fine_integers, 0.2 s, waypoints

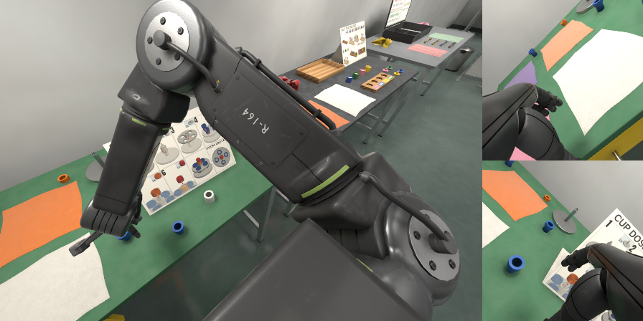R 472 41 1042, 0 0 -100, 100 0 0, 81, tips 13 -10 103, 20 88 105, 5 89 105, -9 34 57, -18 32 51. L 369 433 960, 0 0 -100, -100 0 0, 81, tips 13 10 103, 18 -89 104, 3 -90 105, -11 -90 102, -24 -88 86. Base. Head -40 48. Camera 114 -48 1528, 51 -43 -74, -64 -77 0
47208,4107,104198,-22208,-22216,39,8060,1268,-1036,10330,1980,8757,10456,524,8937,10528,-852,3382,5685,-1826,3237,5121,36869,43308,95982,22189,-22196,2,8060,1260,1035,10330,1774,-8905,10425,337,-8954,10525,-1056,-9012,10210,-2368,-8788,8574,0,0,0,-6965,8387

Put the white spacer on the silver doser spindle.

47382,2744,103673,-22110,-22115,-121,6678,1269,-34,10444,1983,7980,10560,524,7685,10529,-854,3426,5548,-1818,3252,5029,36870,43305,95988,22182,-22189,-3,8060,1260,1035,10330,1774,-8904,10425,337,-8954,10525,-1056,-9012,10210,-2368,-8788,8574,7,7,-2,-6968,8386
